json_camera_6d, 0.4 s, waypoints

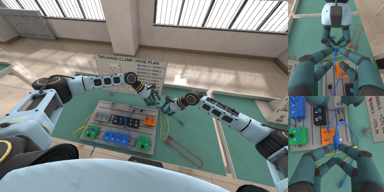R 142 95 652, -48 40 78, 27 -78 57, 5, tips 18 -10 130, 19 11 130, -19 5 130, -19 -6 130. L 76 34 600, 68 57 46, -27 78 -57, 13, tips 18 15 131, 19 -15 131, -19 -15 131, -19 14 131. Base. Camera 765, 0 -59 -81
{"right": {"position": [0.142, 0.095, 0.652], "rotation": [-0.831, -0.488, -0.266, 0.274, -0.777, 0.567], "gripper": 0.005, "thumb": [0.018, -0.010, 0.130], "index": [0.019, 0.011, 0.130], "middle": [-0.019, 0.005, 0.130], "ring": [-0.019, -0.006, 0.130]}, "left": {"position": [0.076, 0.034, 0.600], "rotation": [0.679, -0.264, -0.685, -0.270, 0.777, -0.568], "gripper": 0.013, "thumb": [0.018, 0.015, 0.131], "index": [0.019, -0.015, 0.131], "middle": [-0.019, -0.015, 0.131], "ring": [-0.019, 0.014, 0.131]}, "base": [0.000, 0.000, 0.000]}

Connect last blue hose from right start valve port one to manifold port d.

{"right": {"position": [0.142, 0.095, 0.652], "rotation": [-0.831, -0.488, -0.267, 0.274, -0.777, 0.567], "gripper": 0.000, "thumb": [0.019, 0.005, 0.123], "index": [0.019, -0.014, 0.115], "middle": [-0.019, -0.020, 0.114], "ring": [-0.019, 0.019, 0.114]}, "left": {"position": [0.107, 0.067, 0.631], "rotation": [0.678, -0.260, -0.688, -0.279, 0.775, -0.567], "gripper": 0.013, "thumb": [0.018, 0.015, 0.132], "index": [0.019, -0.015, 0.132], "middle": [-0.019, -0.015, 0.131], "ring": [-0.019, 0.015, 0.131]}, "base": [0.000, 0.000, 0.000]}
